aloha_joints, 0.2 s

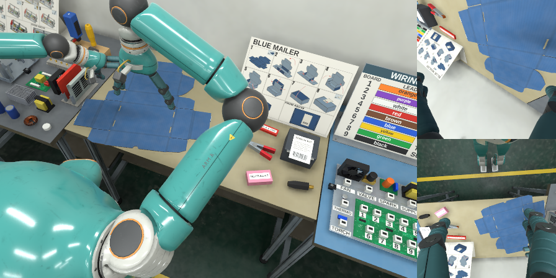R joints 112 47 -50 100 115 -114 -3, 366 -66 1202, -1 0 -100, 0 100 0, 126, tips 0 -75 146, 12 74 147, -12 74 147. L joints 93 76 -81 108 84 -35 -20, 578 163 1029, 55 -47 -69, -1 82 -57, 126, tips 0 102 126, 12 -102 129, -12 -102 129. Torso joints 473. Base. Camera -74 -380 1734, 57 17 -80, 36 -93 5
[1.616, 1.333, -1.415, 1.885, 1.472, -0.609, -0.353, 1.00, 0.000, 0.102, 0.126, 0.012, -0.102, 0.129, -0.012, -0.102, 0.129, 1.957, 0.817, -0.881, 1.750, 2.006, -1.997, -0.047, 1.00, 0.000, -0.075, 0.146, 0.012, 0.074, 0.147, -0.012, 0.074, 0.147, 0.473, 0.000, 0.000, 0.000]

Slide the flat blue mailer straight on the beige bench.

[1.612, 1.305, -1.367, 1.847, 1.537, -0.813, -0.436, 1.00, 0.000, 0.102, 0.126, 0.012, -0.102, 0.129, -0.012, -0.102, 0.129, 1.956, 0.817, -0.882, 1.750, 2.005, -1.996, -0.048, 1.00, 0.000, -0.075, 0.146, 0.012, 0.074, 0.147, -0.012, 0.074, 0.147, 0.473, 0.000, 0.000, 0.000]
